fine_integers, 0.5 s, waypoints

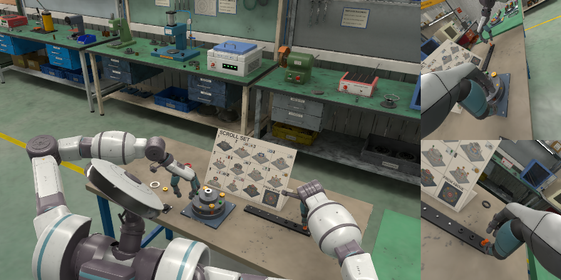R 665 -521 79, 0 0 -100, 97 -24 0, 28, tips 21 34 153, 33 82 154, 9 82 154. L 621 8 122, -1 -1 -100, -30 96 -1, 31, tips 21 -32 153, 34 -83 155, 9 -84 154. Base. Camera -525 -457 1104, 83 25 -50, 29 -96 0
66470,-52073,7942,-24675,-19419,-50,2789,2086,3382,15273,3341,8181,15429,854,8241,15401,62135,777,12225,4687,-30973,127,3067,2083,-3244,15330,3374,-8337,15473,894,-8365,15441,0,0,0

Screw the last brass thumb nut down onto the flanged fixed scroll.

66480,-52064,7945,-24681,-19420,-27,2811,2084,3368,15277,3387,8228,15417,856,8233,15405,64374,7899,10451,10213,-29609,24,3068,2086,-3262,15335,3367,-8402,15487,890,-8406,15468,-9,3,2
